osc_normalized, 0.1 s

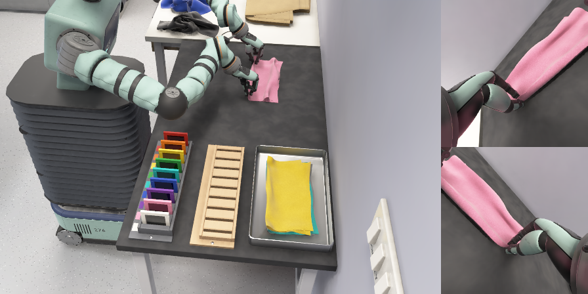R 603 -58 16, 6 0 -100, 100 -4 6, 0, tips 12 33 106, 15 45 106, 6 38 53. L 617 136 14, 6 0 -100, -100 5 -6, 0, tips 13 -31 105, 15 -43 105, 6 -37 53. Base. Camera 621 -1311 973, -7 71 -70, 100 9 0

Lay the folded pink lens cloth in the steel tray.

[0.009, 0.004, 0.028, 0.000, 0.000, 0.000, 1.00, 0.000, 0.000, 0.000, 0.000, 0.000, 0.000, 0.000, 0.000, 0.000, 0.005, 0.000, 0.027, 0.000, 0.000, 0.000, 0.99, 0.000, 0.000, 0.000, 0.000, 0.000, 0.000, 0.000, 0.000, 0.000, 0.000, 0.000, 0.000]
